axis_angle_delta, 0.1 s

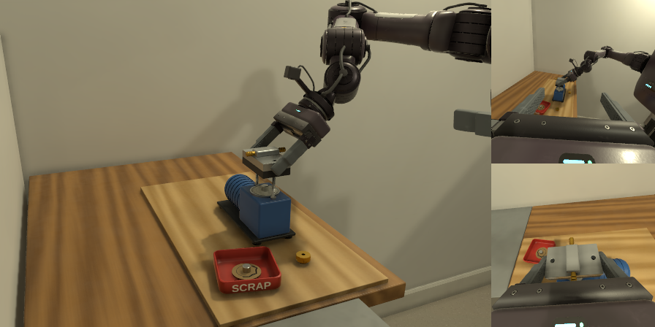R 570 -244 162, 76 -3 -65, -4 -100 0, 94. L 513 173 334, -3 -99 -10, -100 2 7, 110. Base. Camera 963 470 434, -42 -85 -33, -90 44 1

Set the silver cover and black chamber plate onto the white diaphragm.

right position: -0.1 0.0 -0.2; rotation: -0.34 -0.93 0.15 0.1; gripper: 8.0
left position: 0.0 0.0 0.0; rotation: 0.29 -0.96 0.06 0.1
base: 0.0 0.0 0.0
